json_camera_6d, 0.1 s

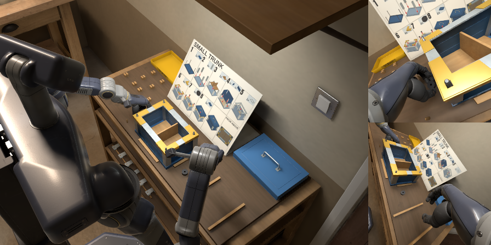R 66 149 1195, 0 65 76, 25 -74 63, 34, tips 15 22 124, 23 71 126, 7 72 125, -10 40 66, -21 39 59. L -176 -20 1585, 12 76 63, -81 44 -38, 19, tips 15 -31 124, 24 -64 125, 7 -65 125, -10 -40 66, -21 -39 59. Base. Camera 1222, 0 -65 -76
{"right": {"position": [0.066, 0.149, 1.195], "rotation": [-0.968, -0.189, 0.164, 0.250, -0.737, 0.628], "gripper": 0.034, "thumb": [0.015, 0.022, 0.124], "index": [0.023, 0.071, 0.126], "middle": [0.007, 0.072, 0.125], "ring": [-0.010, 0.040, 0.066], "little": [-0.021, 0.039, 0.059]}, "left": {"position": [-0.176, -0.020, 1.585], "rotation": [0.570, 0.469, -0.674, -0.813, 0.442, -0.380], "gripper": 0.019, "thumb": [0.015, -0.031, 0.124], "index": [0.024, -0.064, 0.125], "middle": [0.007, -0.065, 0.125], "ring": [-0.010, -0.040, 0.066], "little": [-0.021, -0.039, 0.059]}, "base": [0.000, 0.000, 0.000]}

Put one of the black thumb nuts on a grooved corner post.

{"right": {"position": [0.066, 0.149, 1.195], "rotation": [-0.968, -0.189, 0.164, 0.250, -0.737, 0.628], "gripper": 0.034, "thumb": [0.015, 0.022, 0.125], "index": [0.024, 0.071, 0.126], "middle": [0.007, 0.072, 0.125], "ring": [-0.010, 0.040, 0.065], "little": [-0.022, 0.039, 0.059]}, "left": {"position": [-0.176, -0.020, 1.585], "rotation": [0.571, 0.469, -0.674, -0.813, 0.442, -0.380], "gripper": 0.003, "thumb": [0.016, -0.039, 0.122], "index": [0.023, -0.061, 0.125], "middle": [0.007, -0.062, 0.124], "ring": [-0.010, -0.040, 0.063], "little": [-0.021, -0.039, 0.057]}, "base": [0.000, 0.000, 0.000]}
